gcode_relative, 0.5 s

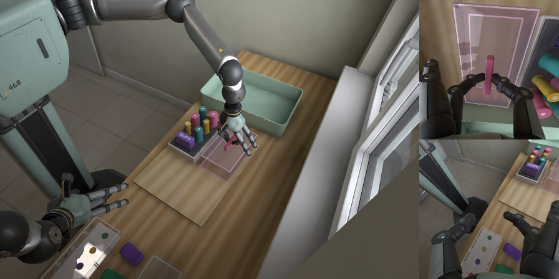R 424 -158 253, -38 68 -63, 87 49 1, 52, tips 0 -35 145, 23 103 129, 0 34 146, -23 101 131. L 647 308 122, 6 -1 -100, -99 10 -6, 7, tips 0 12 144, 23 -91 138, 0 -13 145, -23 -93 137. Base. Camera 859 -334 923, -27 58 -77, 88 47 4

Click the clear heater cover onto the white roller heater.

T1 G91 G1 X0.0 Y0.0 Z0.0 A0.0 B0.0 C0.0 S53.2
T2 G91 G1 X-14.1 Y1.7 Z79.7 A0.0 B0.0 C0.0 S0.0
T2 M100 (index) 0.0 4.8 3.0
T2 M100 (ring) 0.0 10.0 5.5
